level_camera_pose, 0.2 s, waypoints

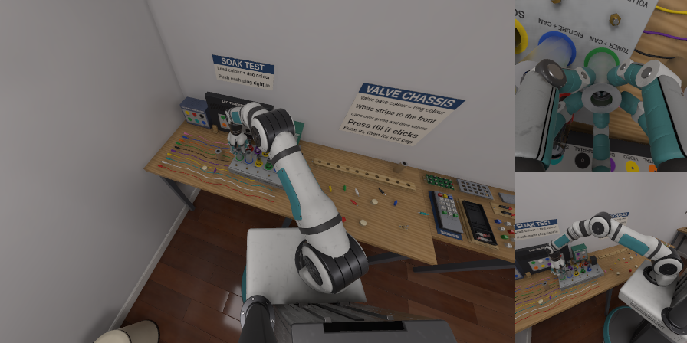R -110 788 665, 0 100 0, -57 0 82, 34, tips 0 -23 147, 22 -7 146, 15 21 146, -15 21 147, -24 -7 146. Base. Camera 912, 0 84 55, 100 0 0
R472697416500600500443500582034t500500500i500500500m500500500r500500500l500500500 B500500500

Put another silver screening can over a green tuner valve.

R473700416500600500443500582018t499515493i483506491m489486491r512478488l521509488
